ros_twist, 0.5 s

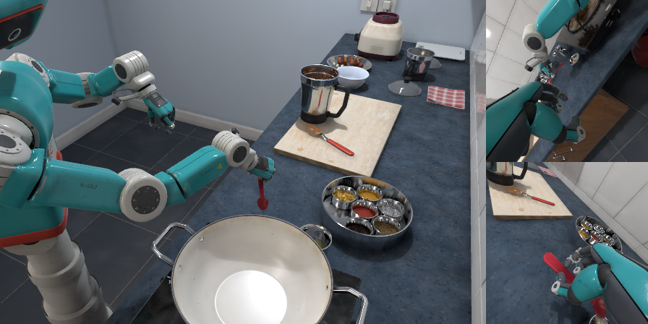R 500 -16 103, 7 45 -89, 96 -26 -6, 4, tips 11 20 72, 12 38 73, 4 29 42, -6 27 38, -14 27 35. L 298 121 182, 0 -1 -100, -64 77 0, 16, tips 10 -13 72, 11 -48 73, 4 -29 49, -6 -27 43, -14 -26 39. Camera 237 -654 655, 26 76 -60, 95 -32 0

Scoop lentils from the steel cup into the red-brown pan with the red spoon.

right_twist: {linear: {x: 0.035, y: -0.054, z: 0.023}, angular: {x: 0.22, y: -0.18, z: -0.64}}
right_gripper: {position: 0.000}
right_thumb: {thumb_x: 0.000, thumb_y: 0.000, thumb_z: 0.000}
right_index: {index_x: 0.000, index_y: 0.000, index_z: 0.000}
right_middle: {middle_x: 0.000, middle_y: 0.002, middle_z: -0.002}
right_ring: {ring_x: 0.000, ring_y: 0.002, ring_z: -0.001}
right_little: {little_x: 0.000, little_y: 0.000, little_z: -0.002}
left_twist: {linear: {x: 0.000, y: 0.000, z: 0.000}, angular: {x: 0.00, y: 0.00, z: 0.00}}
left_gripper: {position: 0.016}
left_thumb: {thumb_x: 0.000, thumb_y: 0.000, thumb_z: 0.000}
left_index: {index_x: 0.000, index_y: 0.000, index_z: 0.000}
left_middle: {middle_x: 0.000, middle_y: 0.000, middle_z: 0.000}
left_ring: {ring_x: 0.000, ring_y: 0.000, ring_z: 0.000}
left_little: {little_x: 0.000, little_y: 0.000, little_z: 0.000}
